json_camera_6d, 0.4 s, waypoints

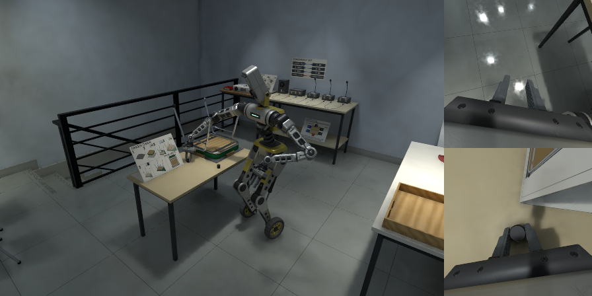R -310 111 2445, -13 99 5, -95 -13 29, 29. L 221 261 1905, -48 87 13, -44 -36 82, 34. Base. Camera 1720, 0 -92 -40
{"right": {"position": [-0.310, 0.111, 2.445], "rotation": [-0.295, 0.007, -0.955, -0.947, -0.133, 0.292], "gripper": 0.029}, "left": {"position": [0.221, 0.261, 1.905], "rotation": [-0.762, -0.338, -0.552, -0.436, -0.362, 0.824], "gripper": 0.034}, "base": [0.000, 0.000, 0.000]}

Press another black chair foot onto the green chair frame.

{"right": {"position": [-0.310, 0.088, 2.437], "rotation": [-0.295, 0.008, -0.955, -0.947, -0.134, 0.291], "gripper": 0.000}, "left": {"position": [0.221, 0.261, 1.905], "rotation": [-0.762, -0.338, -0.552, -0.436, -0.362, 0.824], "gripper": 0.034}, "base": [0.000, 0.000, 0.000]}
